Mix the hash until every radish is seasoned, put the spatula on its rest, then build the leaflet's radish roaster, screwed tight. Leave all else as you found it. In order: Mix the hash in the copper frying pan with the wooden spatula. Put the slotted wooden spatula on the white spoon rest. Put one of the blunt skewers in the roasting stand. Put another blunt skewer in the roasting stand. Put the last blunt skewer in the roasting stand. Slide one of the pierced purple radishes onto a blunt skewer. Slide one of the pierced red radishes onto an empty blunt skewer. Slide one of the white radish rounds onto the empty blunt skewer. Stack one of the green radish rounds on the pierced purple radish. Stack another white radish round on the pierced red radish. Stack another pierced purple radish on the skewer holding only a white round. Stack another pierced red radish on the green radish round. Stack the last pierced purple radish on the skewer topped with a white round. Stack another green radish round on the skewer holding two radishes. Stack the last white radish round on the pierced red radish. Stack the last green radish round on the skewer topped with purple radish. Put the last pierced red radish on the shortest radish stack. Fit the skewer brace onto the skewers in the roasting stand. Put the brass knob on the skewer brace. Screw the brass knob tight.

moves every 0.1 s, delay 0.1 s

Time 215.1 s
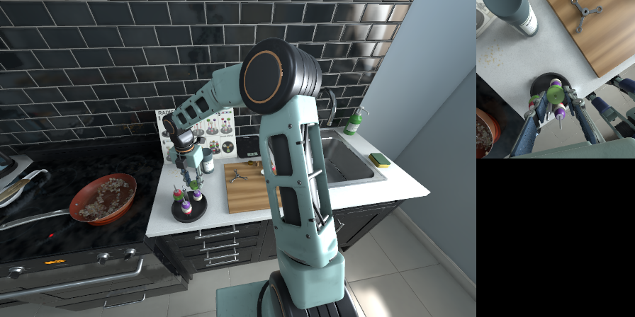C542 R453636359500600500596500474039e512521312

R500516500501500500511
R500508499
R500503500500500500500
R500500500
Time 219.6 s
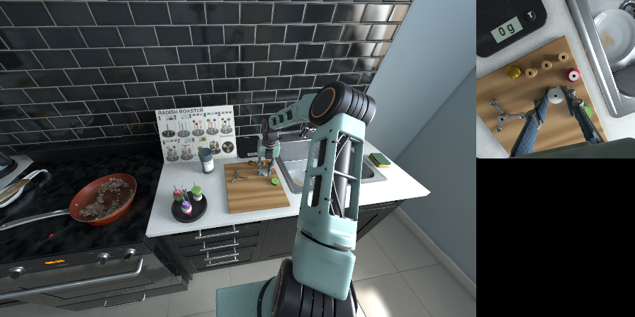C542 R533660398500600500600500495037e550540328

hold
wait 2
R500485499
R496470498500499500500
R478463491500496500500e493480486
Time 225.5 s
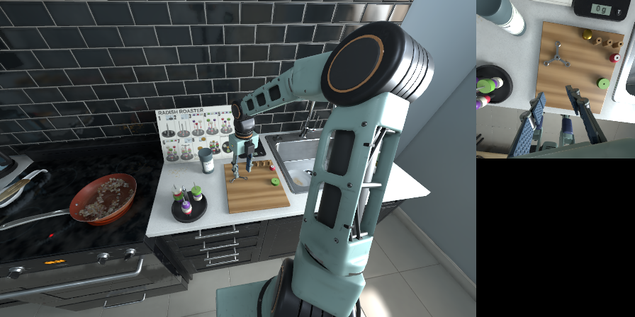C542 R506631373500600500585500552052e542517305

R560519515
R559519515
R553520514500499499500
R545520512
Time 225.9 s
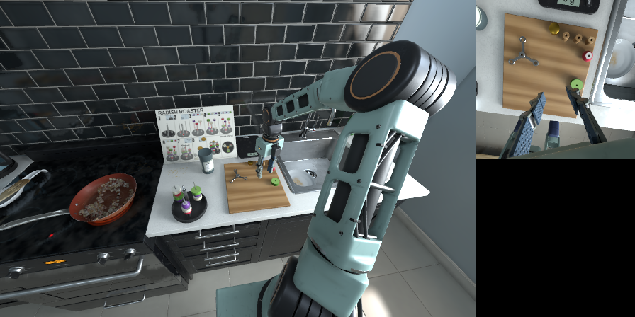C542 R532640379500600500585501552052e554522308

R529520507
R514518503
R504511501
hold
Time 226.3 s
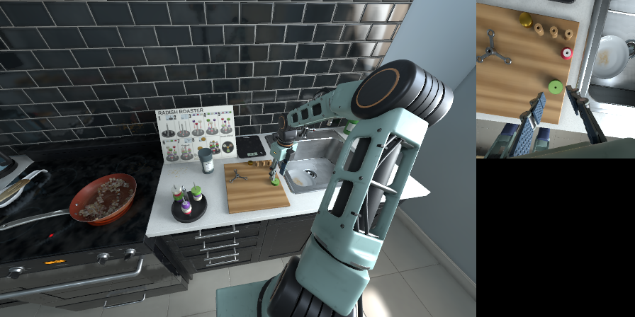C542 R546648382500600499585501553052e560528312

hold
hold
hold
R499507500
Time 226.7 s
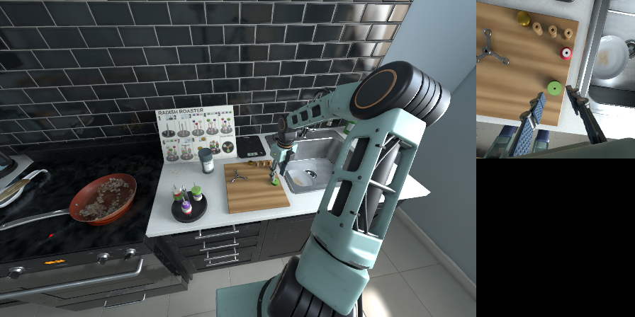C542 R546649382500600500585500553052e560528312

R498514500e504507506
R498519500
R499519500
R499516500
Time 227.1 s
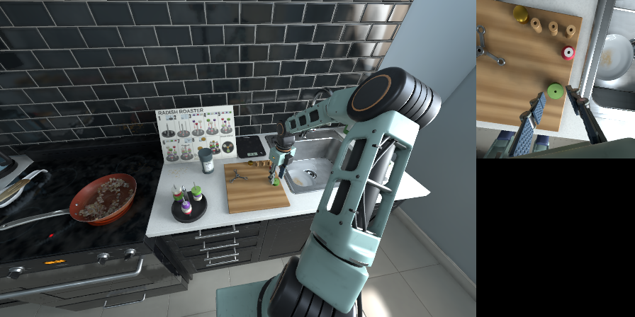C542 R545655382500600500585500553052e561531314

R500512500
R500506500
R500502500
hold
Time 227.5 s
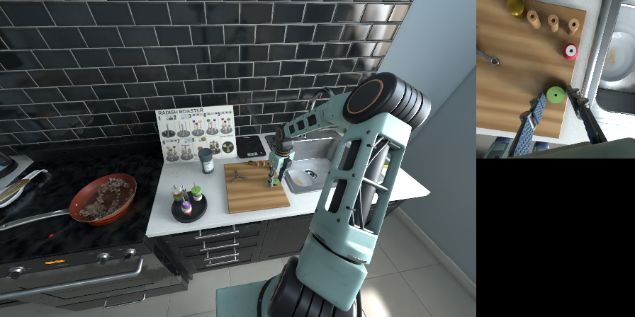C542 R545660382500600500585500553052e561533317

R500500500500500500484
hold
hold
hold
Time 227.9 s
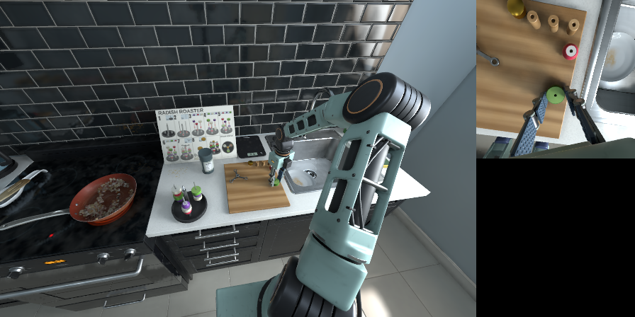C542 R545660382500600500585500553041e561533317

hold
hold
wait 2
R499485500
R495470498
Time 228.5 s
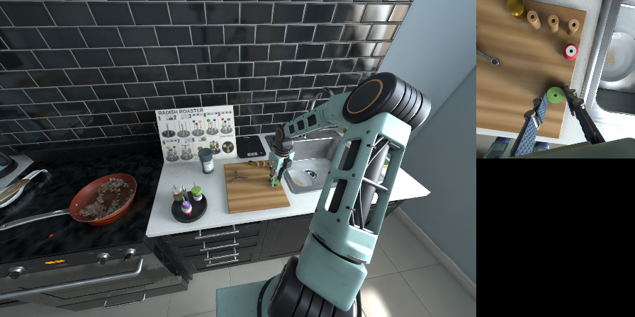C542 R545659382500600499585500553040e561533317

R478465490
R459468484
R447471481500499500500
R442473479e476481485
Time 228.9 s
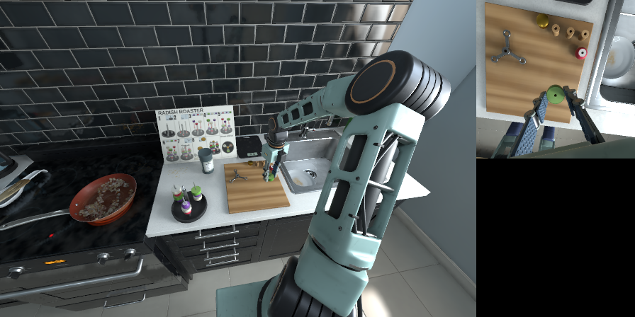C542 R533645378500600500585499553040e556525310

R443476478499499501500
R443477478
R442476478
R443476478499499500500
